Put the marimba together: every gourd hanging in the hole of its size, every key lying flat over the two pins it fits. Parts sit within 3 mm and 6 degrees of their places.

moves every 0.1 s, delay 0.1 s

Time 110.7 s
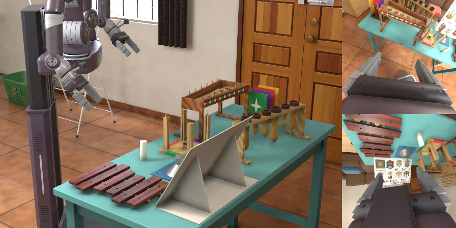C519 R427656746567572484522501597094e390549775 L453643921568565467460496409094e412537939

hold
B503500500
B512499500
B523499500
R505500500 L505501500 B534498501
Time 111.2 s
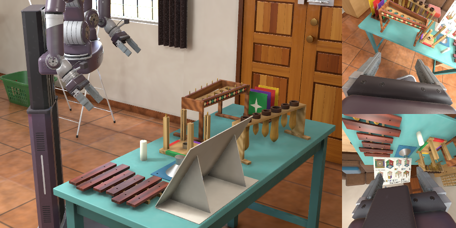C519 R429656745568572484522501597094e392549775 L455643921569565467460496408094e414537939

B544498501
B553498501
B559497501
B562497501
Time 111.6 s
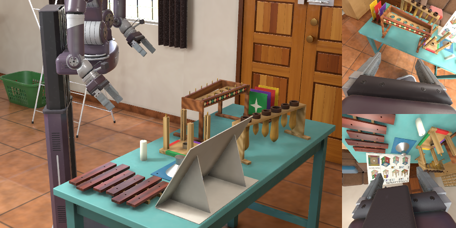C519 R451656745567572484522501598094e412549775 L477643921568565467460496408094e433537939

B565497501
B564497500
R501500501 B562497500
B557497501
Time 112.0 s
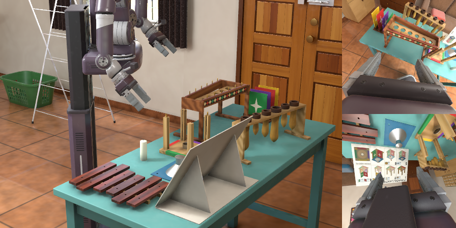C519 R480656745567572484522501598094e439549774 L505643920568565467460496408094e460537938

B551497501
B543498501
B532498501
B521499500
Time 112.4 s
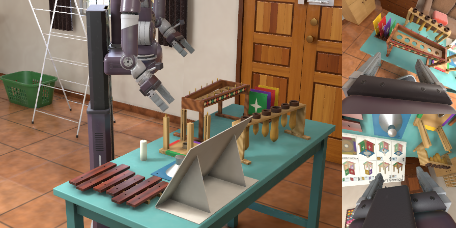C519 R502657745567573484522501598094e462549774 L526643920568565467461496408094e483536938

B510500500
hold
hold
hold
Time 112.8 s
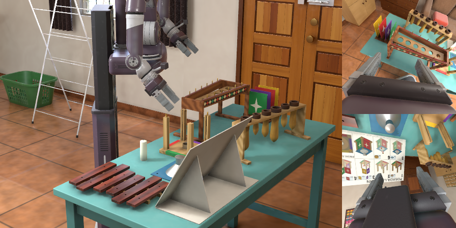C519 R505656745567572484522501598094e468549774 L529643921569565467461496408094e488536938

hold
hold
R510499506500498500500 L500500507500497500500
R519498512500496501497 L497500515500493500500
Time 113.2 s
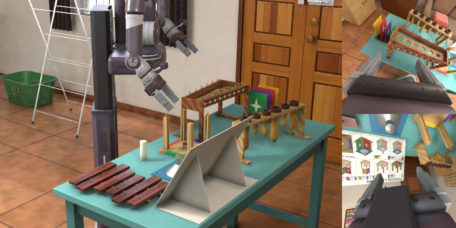C519 R505656745567572485521501598094e468549774 L529643921569565468461496408094e488537938

R529497519500494501500 L495500523500489500500
R538497525500492501497 L493500529500486500500
R542497528500491501500 L490500531500484500500
R544496529501491500500 L489500530500484501500
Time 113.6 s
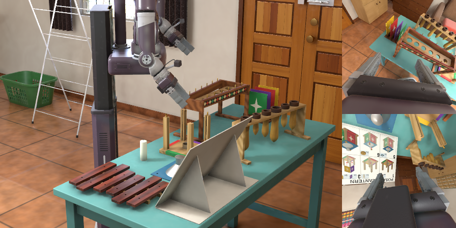C519 R519656754567574491511501599090e477547777 L526643931574565480478495403094e484537941

R544496529501491500500 L490500524500487501500
R544496528500491500496 L493500516500491500500
R544496528500491500500 L496500509
R544496528500490499500
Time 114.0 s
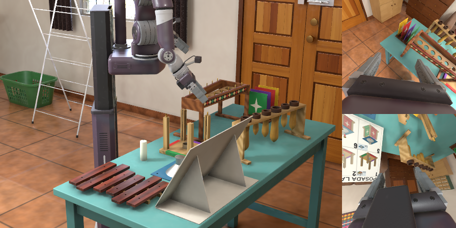C519 R539654767567574501498501600086e489546784 L523643940576565493495495400094e478537943

R544496528500490499500
R544496528501491499496
R544496527501491499500
R544496527500491499500
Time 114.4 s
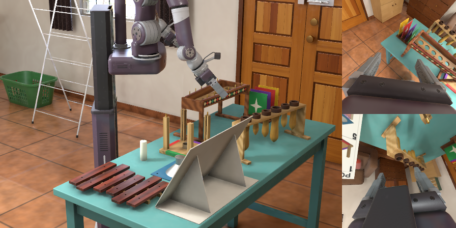C519 R559653779566574510484500599082e501546790 L523643940576565493495495400094e478537943

R545496527500490499500
R545496528501490499496
R544496527501491499500
R544496527500491499500
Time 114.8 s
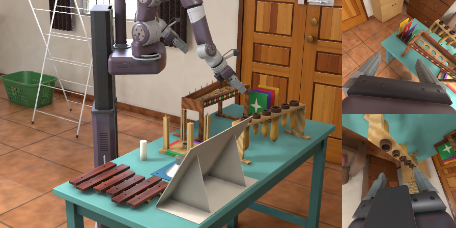C519 R578652791564574520470500595078e512548795 L523643940576565493495495400094e478537943

R544496527500491498500
R544495527501491498497
R544495527501491499500
R544496527501491499500
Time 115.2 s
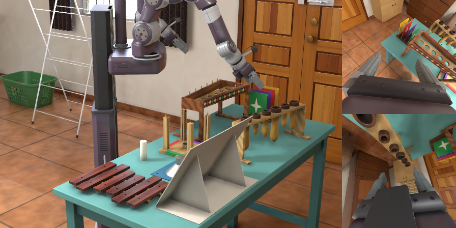C519 R598650804561573529457500590075e524551799 L523643940576565493495495400094e478537943

R543496526501491498500
R541495525501491498497
R533496519500493499500
R522497513500496499500
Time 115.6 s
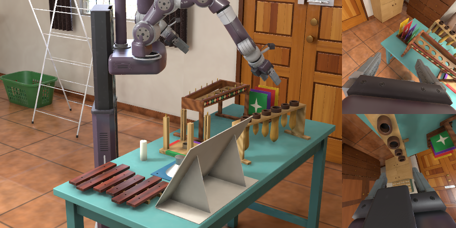C519 R616649815557573538445499584072e535556803 L523643940576565493495495400094e478537943

R511497506
hold
hold
hold
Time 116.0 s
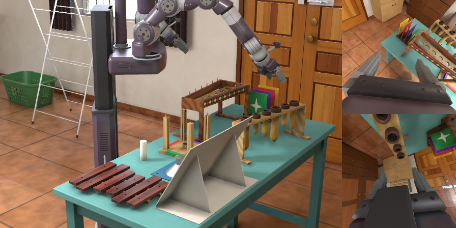C519 R621649818557572539443500582072e539559804 L523643940576565493495495400094e478537943

hold
R499499500500499500500
R499501500 L499501500
R499507500e501508500 L499507500e500507499
R499514500e500515500 L498515500e500515499
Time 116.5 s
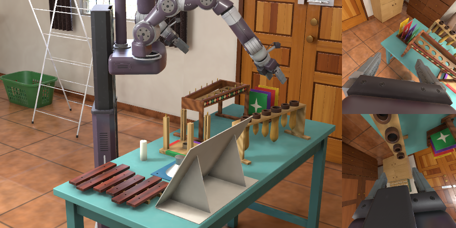C519 R621649818556572540443500582072e539559804 L523644940576565493495495400094e478537943

R499521500e500521500 L498522499e501522502
R499524500e501524500 L499524499e502525504
R499524500e501524500 L499524500e501524502
R499521500e500522500 L499521500e500522499
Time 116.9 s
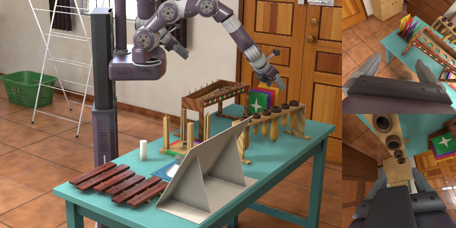C519 R621658818556572540443500582072e540568804 L523653940576565493495495400094e478546944

R499521500e500522500 L499521500e501522499
R499520500e500522500 L499521500e501521500
R499517500e499520500 L499518499e500518497
R499509500e498513500 L499510500e499511493
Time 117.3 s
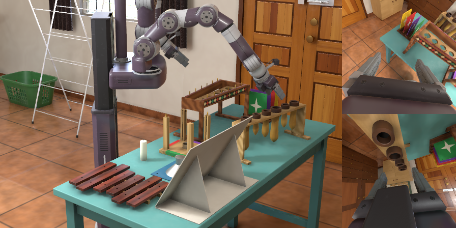C519 R621668818556572540443500582072e540578804 L523663940576565493495495400094e478556944

L498503500e499503495
hold
hold
hold
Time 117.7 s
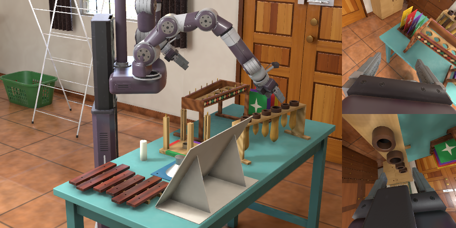C519 R621671818557572540443500582072e539581804 L523665940576565493495495400094e478559942

hold
R502506500500500499492
R505512500500500499489
R504517500
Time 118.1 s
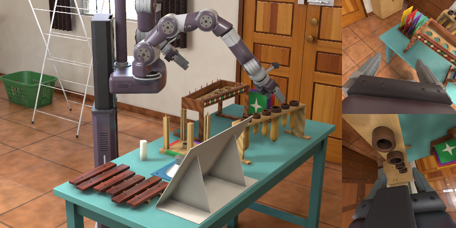C519 R621672818557572540443500582070e540582804 L523665940576565493495495400094e478559943

R502519500
R500518500
R499514499
R499508499
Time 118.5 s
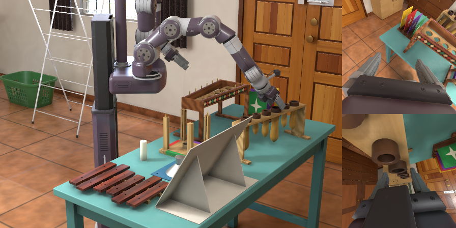C519 R623680818557572540443500582061e542589804 L523665940576565493495495400094e478559943

hold
hold
R499499500500500500479
hold
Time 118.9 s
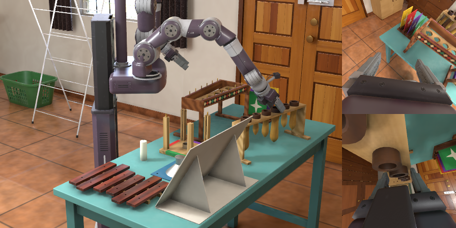C519 R623682818557572540443500582061e543591804 L523665940576565493495495400094e478559943

hold
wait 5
R498499500
hold
hold
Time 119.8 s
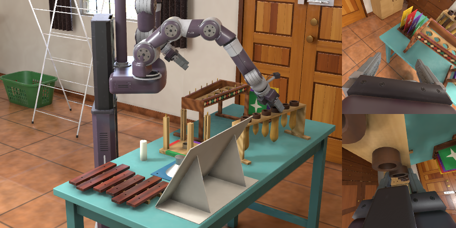C519 R623682818557572540443500582049e543591804 L523665940576565493495495400094e478559943

hold
R499489500
R499478500
R499466500 L499499500
R499458500
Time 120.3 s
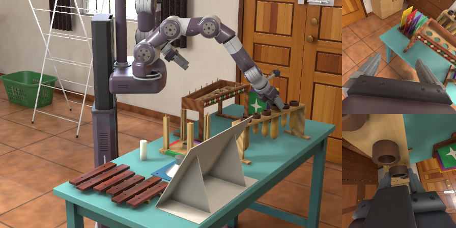C519 R623678818557572540443500582049e542587804 L523665940576565493495495400094e478559943

R500452500
R500448500
R500447500
R499447501
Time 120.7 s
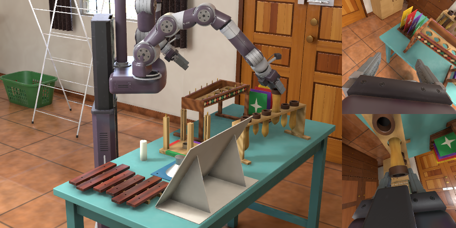C519 R623658818557572540443500582049e536574805 L523665940576565493495495400094e478559943

R497449504500499500500
R492454509500498500500
R482464521500496500500
R473473532500494500500
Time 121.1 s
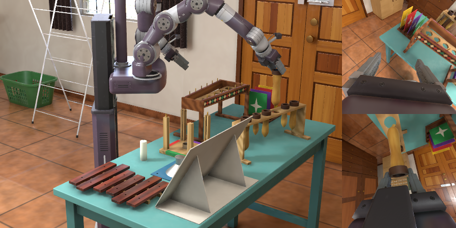C519 R621637820557572540442500581049e528563807 L523665940576565493495495400094e478559943

R468483538500494500500
R465489541500493501500
R464494542500492501500
R464495541501492501500
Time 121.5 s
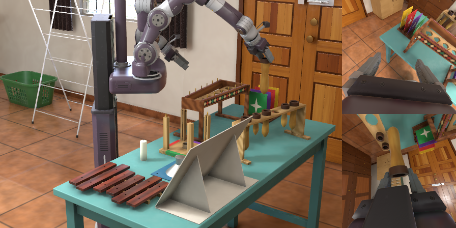C519 R608629835553572544435501576049e517554814 L523665940576565493495495400094e478559943

R464496541501492501500
R465496541500492501500
R464496541500492500500
R464495541501493500500
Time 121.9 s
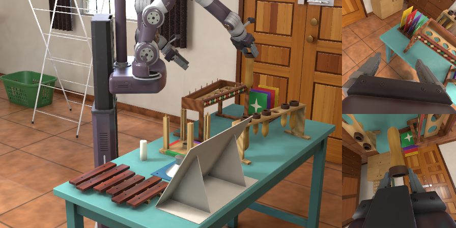C519 R593627853548572550427500569049e507549820 L523665940576565493495495400094e478559942

R464495541501493501500
R465496541501492501500
R465497541501492500500
R467499538501493500500
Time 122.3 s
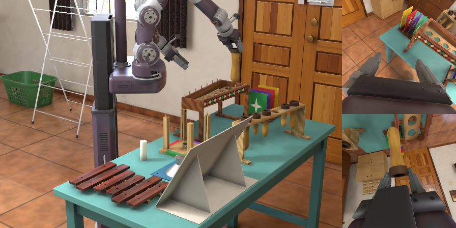C519 R578625872542572555421500561049e498546824 L523665941576565493495495400094e478559942

R474503529501494500500
R483506518
R492504508500498500500
R497501502
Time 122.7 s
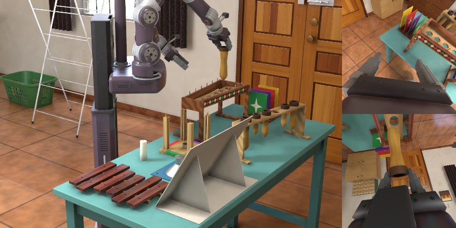C519 R567627885538572558416500555049e494545827 L523665941576565493495495400094e478559943

hold
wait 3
R500500499
hold
hold
